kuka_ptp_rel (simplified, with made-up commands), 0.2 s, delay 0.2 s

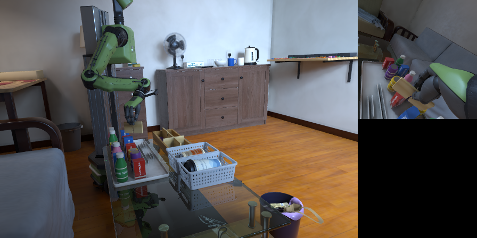R joints -20 44 110 -111 120, 255 -496 603, -6 -19 -98, -36 -91 20, 1, tips 15 39 124, 24 56 125, 6 55 126, -10 43 56. Torso joints 518. Base. Camera 653 -1639 903, -14 96 -24, 99 13 -4

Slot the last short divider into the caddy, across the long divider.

PTP_REL {A1 -9.25, A2 1.67, A3 7.38, A4 2.40, A5 2.76}
GRIP(0.0)
